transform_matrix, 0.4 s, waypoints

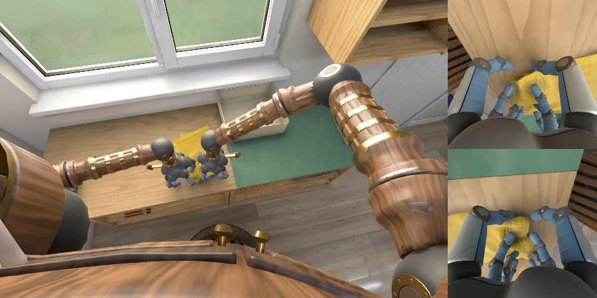R 451 120 869, -1 3 -100, -88 47 2, 58, tips 0 -39 179, 39 0 179, 0 38 179, -38 0 179. L 403 251 865, 2 -11 -99, 54 84 -8, 64, tips 0 42 179, 41 0 179, 0 -42 179, -42 0 179. Base. Camera 100 13 1777, 46 7 -88, 15 -99 0
right matrix: -0.468 -0.884 -0.010 0.451 -0.883 0.468 0.030 0.120 -0.021 0.023 -1.000 0.869; gripper: 0.058; thumb: 0.000 -0.039 0.179; index: 0.039 0.000 0.179; middle: 0.000 0.038 0.179; ring: -0.038 0.000 0.179
left matrix: -0.838 0.545 0.022 0.403 0.540 0.835 -0.106 0.251 -0.076 -0.077 -0.994 0.865; gripper: 0.064; thumb: 0.000 0.042 0.179; index: 0.041 0.000 0.179; middle: 0.000 -0.042 0.179; ring: -0.042 0.000 0.179
base: 0.000 0.000 0.000

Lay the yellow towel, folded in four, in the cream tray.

right matrix: -0.468 -0.884 -0.011 0.448 -0.883 0.468 0.029 0.118 -0.021 0.023 -1.000 0.870; gripper: 0.056; thumb: 0.000 -0.038 0.179; index: 0.038 -0.001 0.178; middle: 0.000 0.037 0.179; ring: -0.037 0.000 0.179
left matrix: -0.839 0.544 0.022 0.399 0.539 0.835 -0.106 0.252 -0.076 -0.077 -0.994 0.865; gripper: 0.062; thumb: 0.000 0.041 0.180; middle: 0.000 -0.041 0.179
